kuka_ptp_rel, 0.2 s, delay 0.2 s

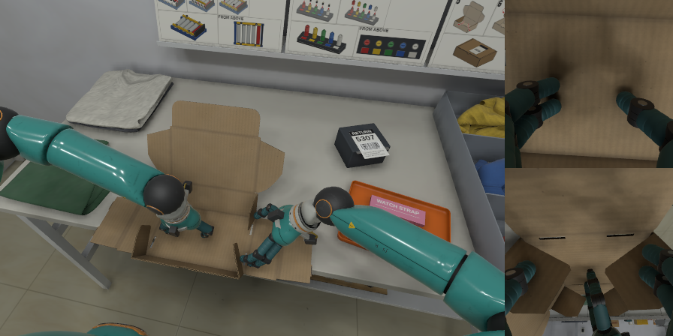R joints 83 84 -69 117 -64 46 38, 442 -147 850, 1 64 -77, -100 -1 -1, 102, tips 0 -61 145, 12 59 147, -12 58 147. L joints 117 41 -94 113 -101 75 11, 441 17 821, 21 4 -98, 1 -100 -4, 54, tips 0 35 145, 12 -36 147, -12 -35 146. Torso joints 403. Base. Camera 125 -212 1477, 64 14 -76, 20 -98 -1

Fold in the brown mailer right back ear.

R: GRIP(103.1)
R: SET_middle({middle_x 0.0, middle_y 1.1, middle_z 0.1})
L: GRIP(70.7)
L: SET_middle({middle_x 0.0, middle_y -1.0, middle_z 0.0})
